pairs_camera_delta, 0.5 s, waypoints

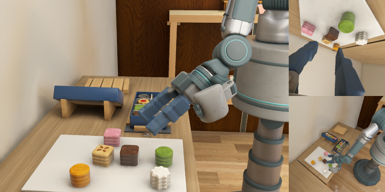R 19 71 689, -73 68 -3, 35 34 -87, 53. Base. Camera 416, 0 -94 -35

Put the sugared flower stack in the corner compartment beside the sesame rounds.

position x=+22 y=+54 z=-88 rotation rx=-0.8 ry=-12.0 rz=-4.1 | base forward=+0 left=+0 turn_left=+0.0
